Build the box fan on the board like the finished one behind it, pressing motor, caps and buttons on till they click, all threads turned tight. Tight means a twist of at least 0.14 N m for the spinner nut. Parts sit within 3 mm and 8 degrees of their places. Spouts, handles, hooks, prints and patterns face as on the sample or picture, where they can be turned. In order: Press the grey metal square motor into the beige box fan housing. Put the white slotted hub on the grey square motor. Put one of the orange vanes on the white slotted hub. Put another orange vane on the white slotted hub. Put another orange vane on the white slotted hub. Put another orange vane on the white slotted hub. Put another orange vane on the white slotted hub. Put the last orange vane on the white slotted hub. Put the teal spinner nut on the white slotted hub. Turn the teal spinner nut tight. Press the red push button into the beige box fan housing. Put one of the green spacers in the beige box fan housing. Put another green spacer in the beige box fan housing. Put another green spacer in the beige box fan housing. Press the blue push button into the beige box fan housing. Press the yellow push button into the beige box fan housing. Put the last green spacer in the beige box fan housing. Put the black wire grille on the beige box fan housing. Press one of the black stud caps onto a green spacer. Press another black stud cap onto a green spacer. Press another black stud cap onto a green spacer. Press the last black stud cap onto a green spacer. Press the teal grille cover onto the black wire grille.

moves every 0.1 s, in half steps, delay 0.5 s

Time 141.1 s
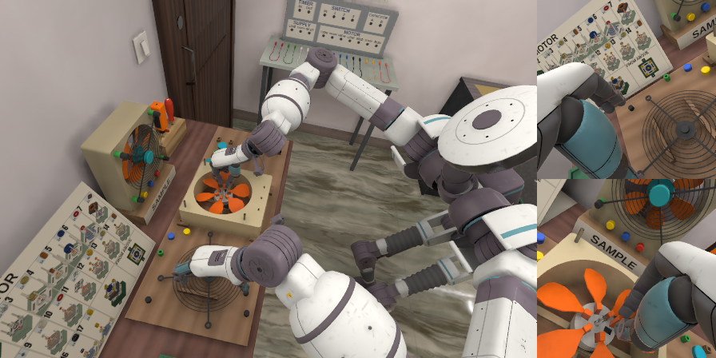C548 R480689414495600506402494521000t522545653i525568655m509556578e559628509 L484670318500600500599500483119t522514652i530370654m506370654e600643246

R500510500
R500512500
R500512500e499498497
R500512500
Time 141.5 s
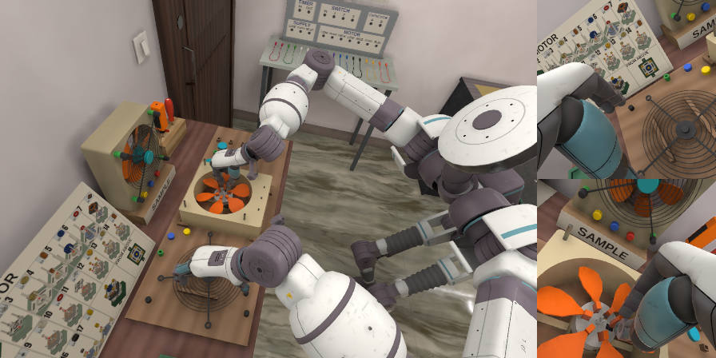C548 R480690414498600506407495535000t522545653i525568655m509556578e557628505 L484670317500600500599500483119t522514652i530370654m506370654e600643246

R500510500
R500512500
R500512500
R500510500
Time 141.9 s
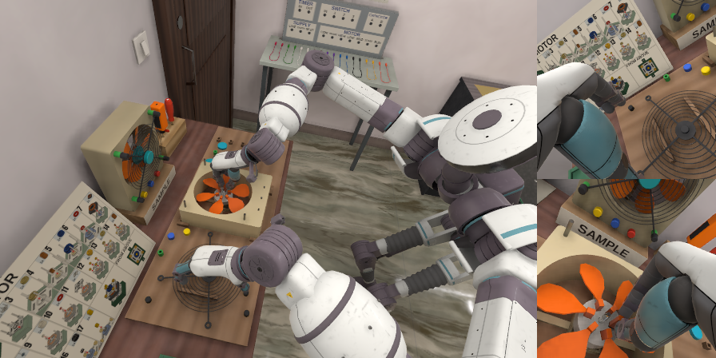C548 R480692414497600507407495536000t522545653i525568655m509556578e556629505 L484669318500600500599500483119t522514652i530370654m506370654e600643246

hold
R500500500
hold
hold
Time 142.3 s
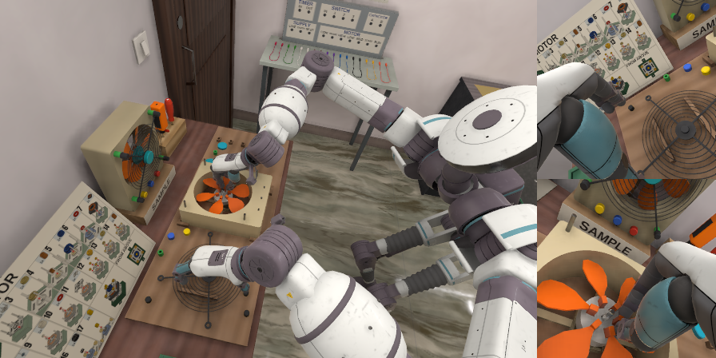C548 R480695414497600507407495536000t521545653i525568655m509556578e556629505 L484669318500600500599500483119t522514652i530370654m506370654e600643246

hold
hold
hold
Rt501505499i501495499
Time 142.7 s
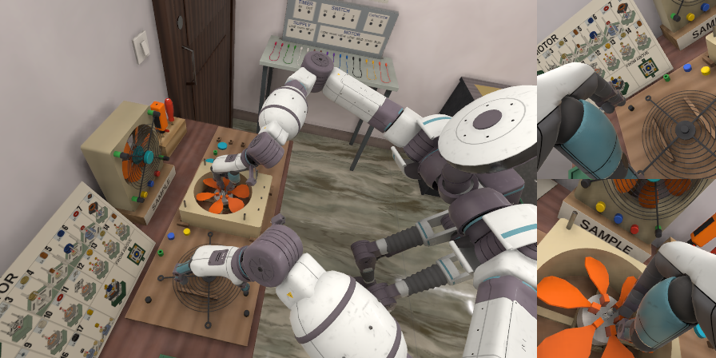C548 R481696414497600506407495536000t521545653i525568655m509556578e556630505 L484669318500600500599500483119t522514652i530370654m506370654e600643246

Rt500501500i500499500
Rt500499500i500501500
hold
Rt500499500
Rt500498500i500501500
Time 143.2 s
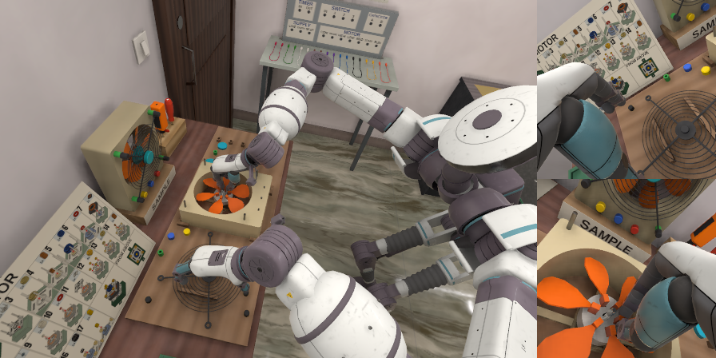C548 R480695414497600506407495536000t521545653i525568655m509556578e556630505 L484669318500600500599500483119t522514652i530370654m506370654e600643246

Rt500495500i499504500
Rt500495500i499505499
Rt501495500i500505499
Rt501496500i499504500
